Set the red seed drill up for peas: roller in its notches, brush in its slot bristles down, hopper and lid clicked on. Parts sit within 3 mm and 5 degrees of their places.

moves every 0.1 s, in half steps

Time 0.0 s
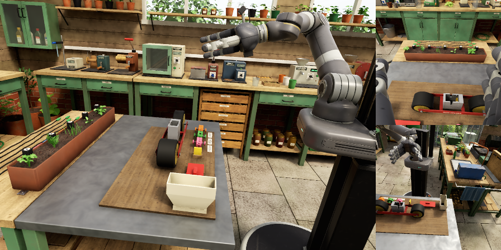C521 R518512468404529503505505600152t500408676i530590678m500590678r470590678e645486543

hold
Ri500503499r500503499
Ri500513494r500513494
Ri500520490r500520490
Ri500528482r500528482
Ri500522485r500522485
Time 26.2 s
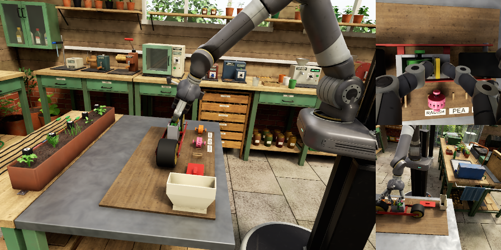C521 R491586492464592515515490598012t500480675i530597675m500515678r470597675e590460462

Ri500523486r500523486
Rm500502500
Ri500513490r500513491
Rm500501500r500507494
Rt500498500m500503500r500505496
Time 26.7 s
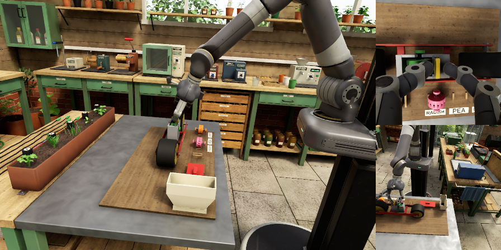C521 R491586492464592515515490598015t500480675i530621660m500518678r470621660e590460462

R501480496t500489500i500503497m500511500r500503497
R503452487498500500500t500480500i500503498m500519500r500503498
R512444458497500503500t500474500m500525500r500502498
R520460425496498501500t500478500i500502499m500521500
R523478403496496501500
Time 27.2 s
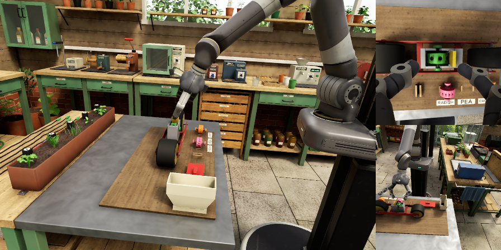C521 R494576480463592512514493599065t500455676i530625657m500544678r470624657e599456459

R525490397494496501500r500501499
R525498395494498501500
R525502395494498501500i500502498
R525508395494496501500i500502498
R525510397494496501500
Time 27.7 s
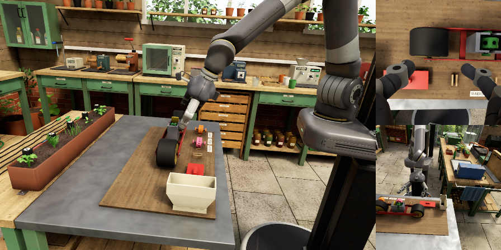C521 R501576450461592506511498599073t500451676i530623659m500547678r470624657e607453450

R527512396494496501500
R527512394494496501500
R527514394494498501500i500503497
R525516397494498501500
R523518397492496502500
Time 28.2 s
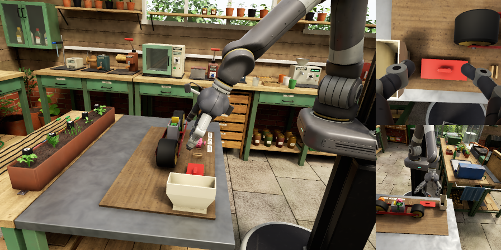C521 R509580421459591500509504600073t500451676i530623659m500547678r470624657e610454441

R525520397493496504500
R524520401495496503500
R524520407494496501500
R519520423
R514520443496498501500
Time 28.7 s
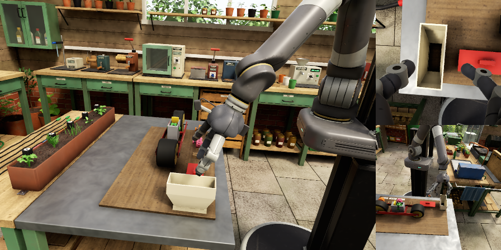C521 R514585397457590495506508599073t500451676i530622659m500547678r470624657e612457429

R510512466
R503504489
R500500500
hold
R500500500t500502500i500502498m500498500
R494514501t500503500m500496500r500499501
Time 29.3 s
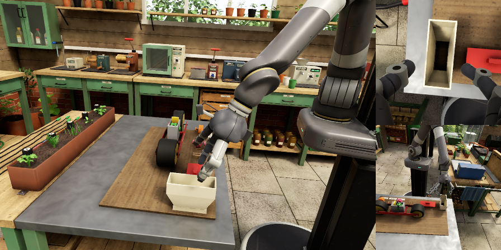C521 R516587393457590494505509599073t500451676i530622659m500547678r470624657e612458426

R486534502t500501500m500499500r500501500
R480546501t500504500m500494500r500499501
R482550501t500501500i500504496m500499500r500500501
R484544500r500499500
R485536500m500502500r500502498
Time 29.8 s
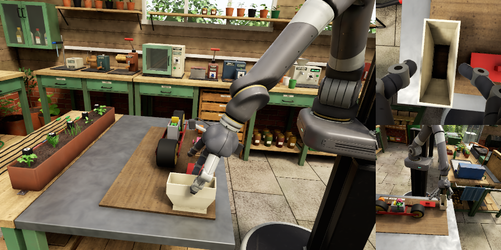C521 R511599393457590494505509599067t500453676i530621660m500543678r470623659e604464421

R492522500i500503497
R498508500
R500500502498500500500
Ri500503497
hold
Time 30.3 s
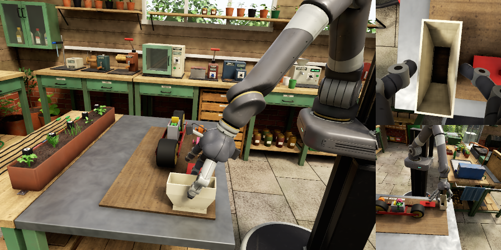C521 R510602393457590493505510599068t500453676i530620661m500544678r470625657e601466421

Rt500502500i500504496m500499500
Rt500510500m500490500
Rt500512500m500488500
Rt500512500m500488500
Rt500505499i500504496m500492498r500498501
Rt500517495i500501499m500471491r500494505
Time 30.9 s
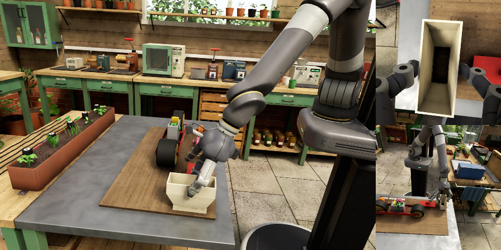C521 R510602393457590493505510599054t500461676i530619662m500538679r470624657e601466421

Rt500530490i500498502m500453480r500493506
Rt500534488i500495504m500449477r500492506
R500498500t500536487i500494504m500447476r500492506
R500480502500504500500i500494505r500492506
R500456506500512500500i500494504r500492505
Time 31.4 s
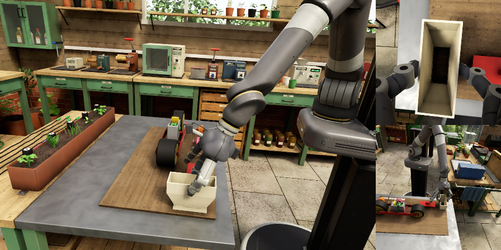C521 R510601393457590494506510599051t500462675i530612667m500537678r470614665e602465421

R497440519500520500500i500492505r500492505e535480508
R492434535500528500500r500492505e535480509
R488436549500532500500t500534488i500495503r500492505e533482508
R488442557502534500500i500496502r500492505e527486508
R487446563502536500500i500496502r500492504
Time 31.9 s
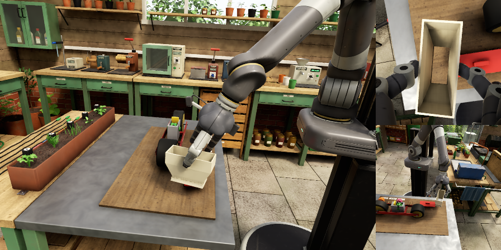C521 R508585402457590503529510595051t500462675i530604672m500537678r470603673e611460423

R484450568500536502500
R483456570500534502500i500496502
R483460570502534500500r500498501
R483460572502534500500
R484464574500534500500
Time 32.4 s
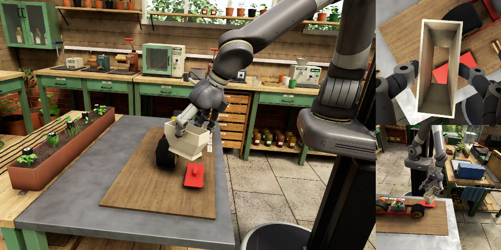C521 R504572421460590518559510580051t500462675i530599675m500537678r470596676e614458426

R483466577500534500500i500498501r500499500
R483468579502534500500
R483470577502534500500
R483472577502534500500
R481476579500534500500
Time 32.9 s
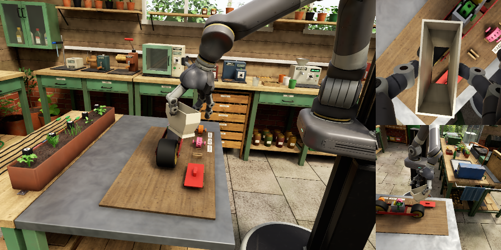C521 R499563443469590530582510557051t500462675i530597676m500537678r470594676e610459426

R481478579500534502500
R482480581502534501500
R482482581502534500500
R482490581500534500500
R480494584500534500500
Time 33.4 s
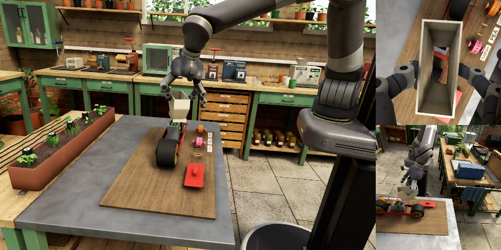C521 R493557468481590539597510523051t500462675i530597676m500537678r470594676e599464426

R483504579500532500500
R485514570500530502500
R488524551500524502500
R493530531502518500500
R497522513502512500500
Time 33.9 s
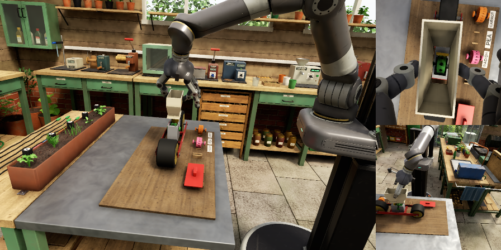C521 R490562485492590543599510498051t500462675i530597676m500537678r470594676e586473427

hold
hold
R502498501
R500502500
R498510500
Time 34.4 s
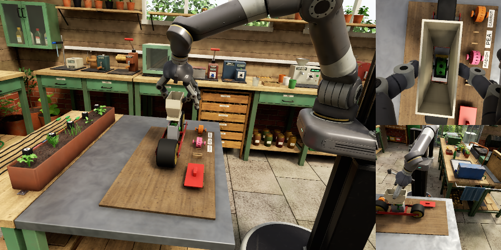C521 R490564485493590543599510496051t500462675i530597676m500537678r470594676e585474427

R498520500498502499500
R498526500
R498526500500500498500
R500522500
R500518500
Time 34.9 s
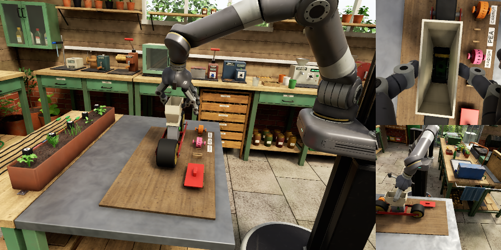C521 R489570485495590543600508495051t500462675i530597676m500537678r470594676e582477426

R500514500
R502512500
R502514500
R500516500
R500522500
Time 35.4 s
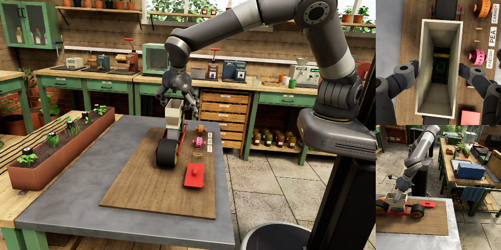C521 R489573485494590543599509495051t500463675i530597676m500537677r470594676e581478426

R500528500e492504502
R500536500e492506502
R500540498
R500542498
hold
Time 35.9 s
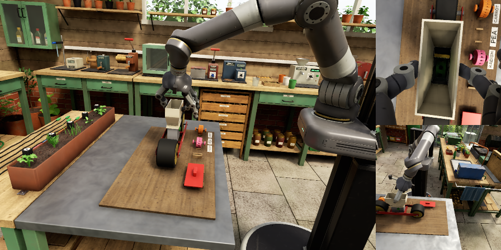C521 R489573485493590543599510495051t500463675i530597676m500537677r470594676e581478426

hold
R500528498
R500518498
R500510498
R500504498
R500500498
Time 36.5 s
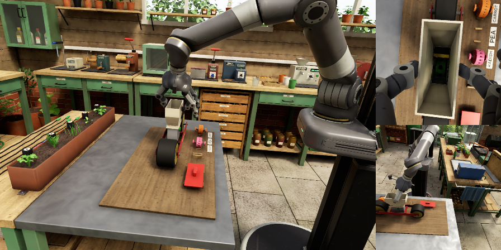C521 R489573485495590543600508495051t500462675i530597676m500537677r470594676e581477426

R500498498
hold
R500498498
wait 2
Rt500518496m500471492
Rt500501500m500499500
Rt500499500m500501500
Rt500498500m500502500
R500500500t500497500m500502500
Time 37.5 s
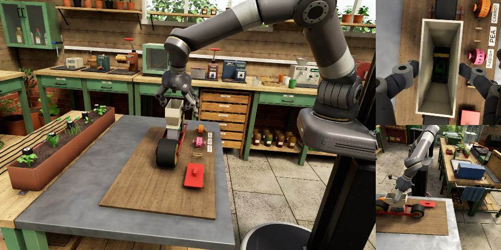C521 R489573485495590543600508495057t500460675i530597676m500540678r470594676e582477426

Rt500495500i500508496m500503500r500509496
Rt500494500i500516491m500504500r500519490
Rt500496500i500521487m500503500r500520489
Ri500517488r500516489
Ri500512490r500512491
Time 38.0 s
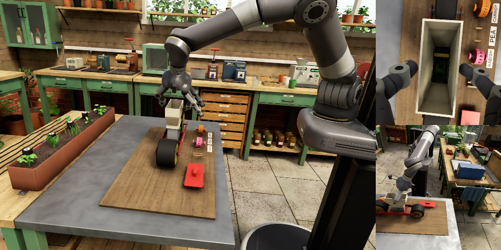C521 R489573485494590543600509495065t500455675i530618663m500544678r470616664e582477426

Ri500507494r500509492
Ri500505495r500507494
hold
Ri500502498
Rr500503497
R500484500
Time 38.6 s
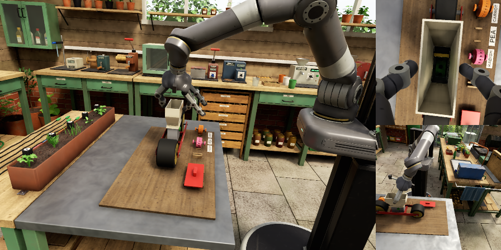C521 R489573485494590543600509495065t500455675i530624657m500544678r470621661e582477426

R502458500500498500500
R509446485500490500500r500503497
R518452464502478500500
R528466449501470498500r500503497
R532474440501466498500r500503497
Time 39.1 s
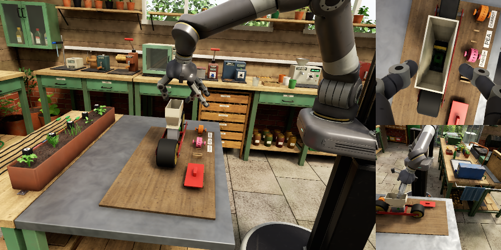C521 R493561478488590542599508510065t500455675i530625657m500544678r470618663e592468427

R532480438501466498500r500503497
R533486436501466498500r500503497
R533490436501466498500
R534494438501468498500r500505496
R534500438501468498500r500506495
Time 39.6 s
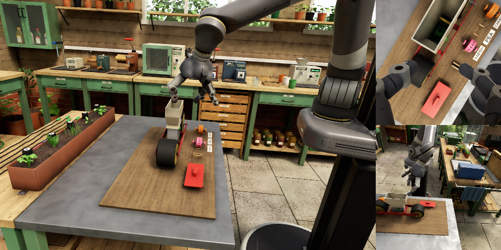C521 R501558462477590538592506540065t500455675i530625657m500544678r470615665e610458428

R533506436501466496500
R533510436501466496500r500505496
R532516438501466498500r500505496
R532526440501466498500r500505496
R531532443501466498500r500503497
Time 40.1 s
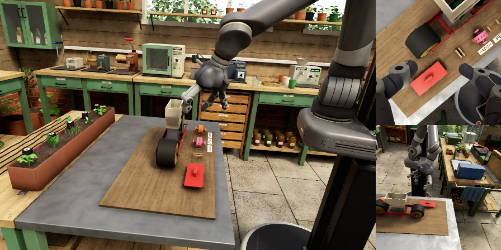C521 R511561443467590530571503570065t500455675i530625657m500544678r470622659e620453432

R526540448500466498500
R525548454500466498500
R523554461501466498500
R518560466501466498500
R514564474501466498500
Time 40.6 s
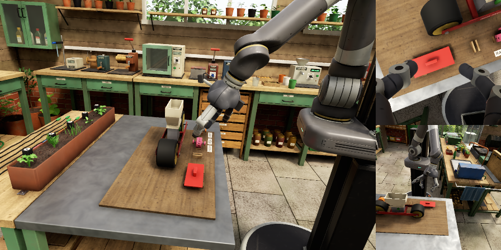C521 R517574431461590520547501588065t500455675i530625657m500544678r470624657e621453432

R512568481500466498500
R509566485500468498500
R506564492500470498500
R503556497500474498500
R502542500500480498500
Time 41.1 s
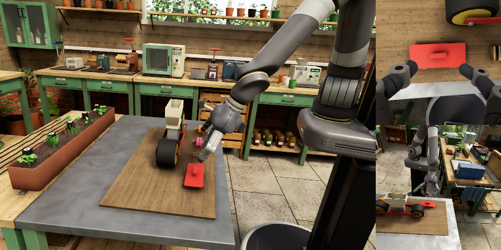C521 R519593426458591508516499599066t500455675i530625657m500544678r470624657e612456430

R502526501500486498500
R502510500
R500502500
hold
hold
hold
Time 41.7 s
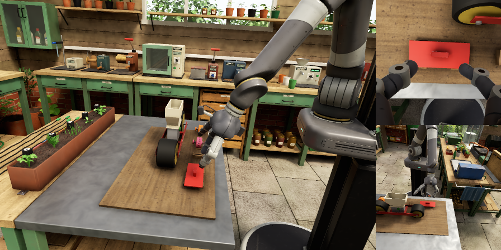C521 R519597426459591505510499599066t500455675i530625657m500544678r470624657e609457432

R493520504t500504500m500496500
R485542506m500495500
R479550505t500505500
R481548505i500499501m500494499
R487542505t500514498i500495504m500478495r500495504
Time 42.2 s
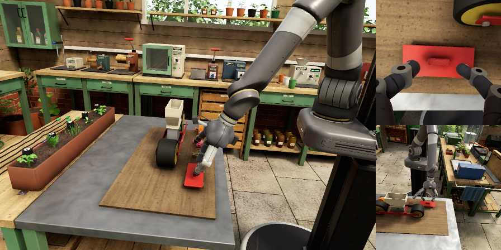C521 R515607427459591506510498599057t500459675i530624657m500539678r470624657e600463428

R487532505t500505500i500499501m500492499r500499501
R492518502t500499501i500501499m500504502r500501499
Rt500494501m500513503
Rt500494501
Rm500503500
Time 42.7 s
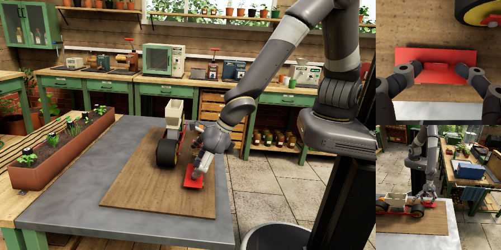C521 R514612428459591505510499599053t500461676i530624657m500538678r470624657e596466427

Rt500504500m500495500
Rt500511500m500488500
Rt500512500m500488500
Rt500512500m500488500
Rt500501500m500498499
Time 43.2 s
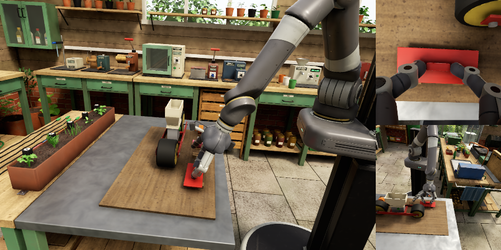C521 R514611428459591505510499599037t500469676i530624657m500529679r470624657e596466427

Rt500505498i500497503m500488496r500496504
Rt500512495i500494505m500478491r500493506
Rt500515495i500493506m500475491r500493506
R500496500i500492506m500479493r500492506
R498472500t500508498i500492506m500487497r500492506
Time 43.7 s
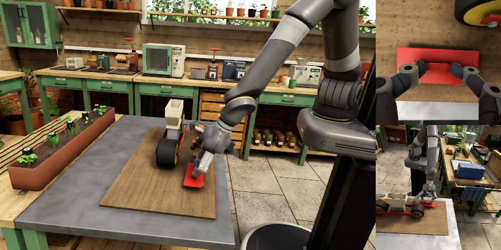C521 R514611428459591505510499599034t500469675i530618663m500527677r470617663e596466427

R494444501i500492506r500492506
R489420505i500492505r500492505
R483406506t500510497i500492505m500484495r500492505e542460551
R480400509t500512497i500492505m500481494r500492505
R480400518t500514496i500492505m500478492r500492505
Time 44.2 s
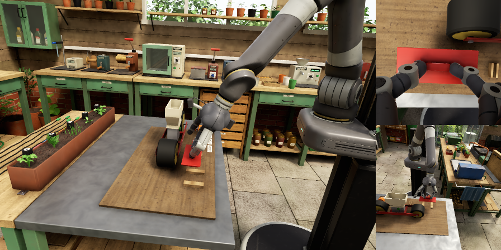C521 R510589429459591505510499599035t500469675i530606671m500527678r470605671e607456438

R479402522t500516495i500492504m500475491r500493504
R478402526t500518494i500493504m500473489r500496502
R477404531t500519494i500495502m500471489r500498501
R478406535i500496502r500498501
R477410541m500472489
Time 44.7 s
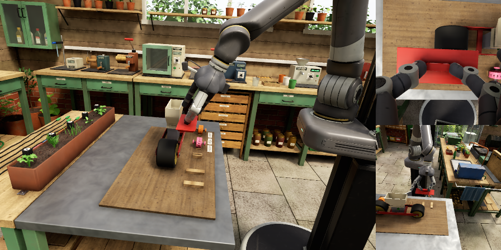C521 R504562437459591505510499599034t500470675i530596676m500527678r470599675e617450450

R477412547
R477416554
R476420558500498500500
R476426566
R475432572
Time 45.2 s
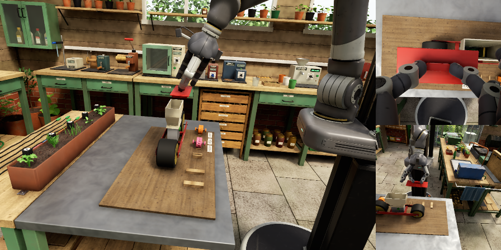C521 R498539452459591505509499600034t500470675i530595676m500527678r470598675e621448456

R478444582
R479460588
R483488593
R489516594
R499550577
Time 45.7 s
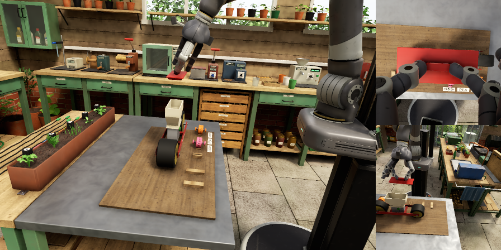C521 R493532477459591505509499600034t500470675i530595676m500527678r470598675e617449460

R508576556t500517495i500499500m500475491r500499500
R513586536t500518494m500473490
R516584521t500519494m500472489r500499500
R515570509r500498501
R511550503
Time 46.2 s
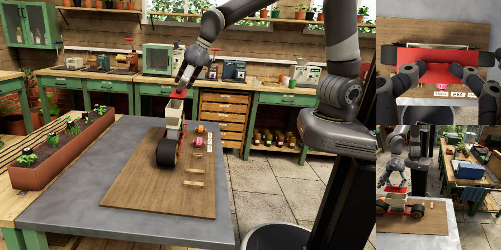C521 R496554486459591505509499600034t500470675i530594676m500527678r470596676e612450461

R506526500
R502508500t500517495m500475491r500499500
Rt500511497i500499500m500484495r500498500
Rt500508498m500488497
R500500500i500501500
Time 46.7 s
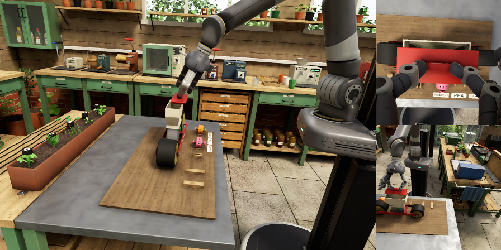C521 R496557486459591505509499600035t500469675i530593677m500527678r470593677e611451461

R492504500498500499500m500487496r500501500
R484508500496500499500
R478512502
R480512503
R486510502
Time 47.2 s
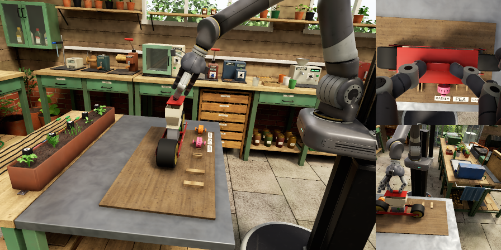C521 R492559487459591503509501600035t500469675i530595676m500527678r470594677e606452461

R494512501
R498512500
R500512500
R502512500
R500512500
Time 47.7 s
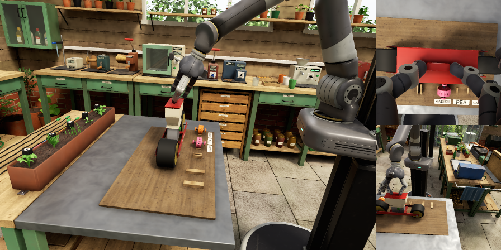C521 R491563487459591503509501600035t500469675i530595676m500527678r470594677e604453461

R500514500
R500518500
R502526500t500511497m500484495
R502532500t500512496m500481494
R500538500t500514496m500478493
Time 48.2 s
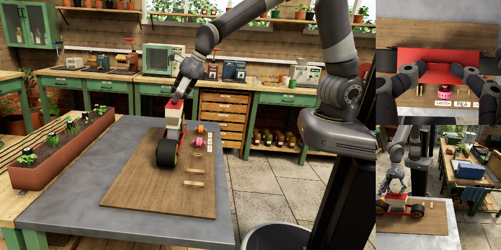C521 R491564487458590503509501600035t500469675i530595676m500527677r470594677e603454461

R500542502t500516496m500475492
R500544500t500518495m500473491
Rt500519495m500472490
hold
hold
R500530500
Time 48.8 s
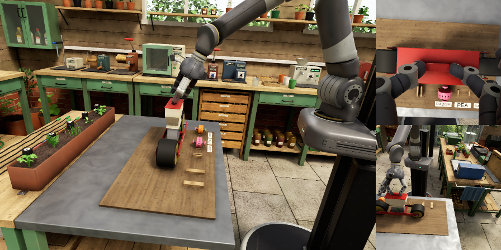C521 R491564487457590502509502600034t500469675i530595676m500526676r470594677e603454462

R500520500
R500510500
R502502500
R500498500501500498500
R500496500
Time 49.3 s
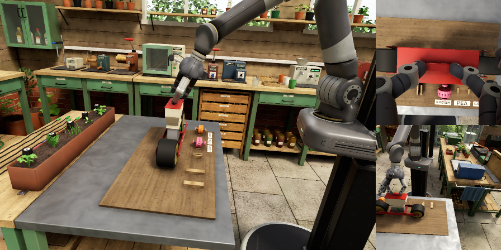C521 R491564487459591502509501600034t500469675i530595676m500526677r470594677e603454461

Rt500517495m500475491
R500496500t500514496i500499500m500479493
Rt500516495m500476491
Rt500518494m500473490
Rt500519494i500501500m500471489
hold
R500500500
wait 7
Rt500518494m500473490
Rt500509498m500487496
Rt500499500m500500501
Rt500498500m500501500
Rt500497500m500502500
